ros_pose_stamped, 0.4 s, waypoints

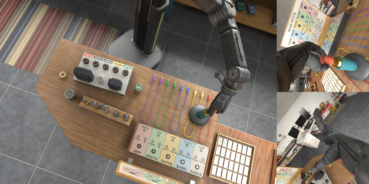R 563 -187 1291, 15 96 -25, 91 -23 -35, 81, tips 13 -10 103, 18 89 104, 3 90 105, -11 90 102, -24 88 86. L 198 732 992, 10 35 -93, -99 -9 -14, 26, tips 12 -19 104, 20 -58 105, 5 -57 105, -8 -36 47, -18 -35 42. Base. Camera 600 570 1821, -23 -16 -96, -75 66 7
right_pose: {position: {x: 0.5626, y: -0.1875, z: 1.2909}, orientation: {x: -0.685, y: -0.392, z: -0.385, w: 0.479}}
right_gripper: {position: 0.0806}
right_thumb: {thumb_x: 0.0125, thumb_y: -0.0104, thumb_z: 0.1033}
right_index: {index_x: 0.0178, index_y: 0.0890, index_z: 0.1043}
right_middle: {middle_x: 0.0033, middle_y: 0.0896, middle_z: 0.1053}
right_ring: {ring_x: -0.0106, ring_y: 0.0899, ring_z: 0.1022}
right_little: {little_x: -0.0236, little_y: 0.0879, little_z: 0.0858}
left_pose: {position: {x: 0.1976, y: 0.7316, z: 0.9917}, orientation: {x: -0.734, y: 0.654, z: 0.081, w: 0.166}}
left_gripper: {position: 0.0258}
left_thumb: {thumb_x: 0.0120, thumb_y: -0.0191, thumb_z: 0.1044}
left_index: {index_x: 0.0201, index_y: -0.0579, index_z: 0.1050}
left_middle: {middle_x: 0.0049, middle_y: -0.0571, middle_z: 0.1051}
left_ring: {ring_x: -0.0081, ring_y: -0.0361, ring_z: 0.0467}
left_little: {little_x: -0.0185, little_y: -0.0352, little_z: 0.0424}
base: {forward: 0.0000, left: 0.0000, turn_left: 0.000}

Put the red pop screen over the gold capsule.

right_pose: {position: {x: 0.5629, y: -0.1874, z: 1.2908}, orientation: {x: -0.685, y: -0.392, z: -0.385, w: 0.478}}
left_pose: {position: {x: 0.1975, y: 0.7314, z: 0.9799}, orientation: {x: -0.734, y: 0.654, z: 0.081, w: 0.166}}
left_gripper: {position: 0.0107}
left_thumb: {thumb_x: 0.0128, thumb_y: -0.0333, thumb_z: 0.1013}
left_index: {index_x: 0.0191, index_y: -0.0511, index_z: 0.1033}
left_middle: {middle_x: 0.0046, middle_y: -0.0503, middle_z: 0.1030}
left_ring: {ring_x: -0.0082, ring_y: -0.0362, ring_z: 0.0466}
left_little: {little_x: -0.0182, little_y: -0.0352, little_z: 0.0423}
base: {forward: -0.0001, left: 0.0000, turn_left: 0.000}
